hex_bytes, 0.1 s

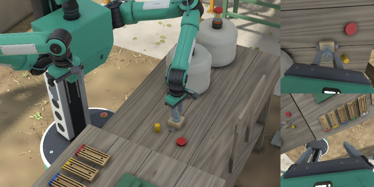R -306 1015 1196, 0 100 0, -69 0 -72, 110. L 108 1379 1433, 0 100 1, -69 1 -73, 36. Camera 1455, -3 66 75, 100 4 0

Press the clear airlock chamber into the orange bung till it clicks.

8008008008008008000008007FF79A800800800FFF
